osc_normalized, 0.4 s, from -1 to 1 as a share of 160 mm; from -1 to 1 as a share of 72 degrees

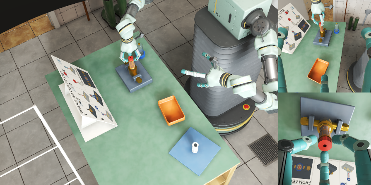R 615 -120 185, 0 -1 -100, 36 93 0, 34, tips 0 -26 146, 21 12 146, -22 12 146. L 457 253 378, 29 -88 -39, -83 -43 36, 142, tips 0 82 147, 71 -41 147, -71 -41 147. Camera 1020 938 1603, -20 -50 -84, -87 49 -9

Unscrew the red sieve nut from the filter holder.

[-0.002, 0.001, 0.001, 0.000, 0.000, 0.000, 0.73, 0.000, 0.063, 0.000, -0.029, -0.011, 0.004, 0.048, -0.023, 0.004, 0.000, 0.000, 0.000, 0.000, 0.000, 0.000, -1.00, 0.000, 0.000, 0.000, 0.000, 0.000, 0.000, 0.000, 0.000, 0.000]
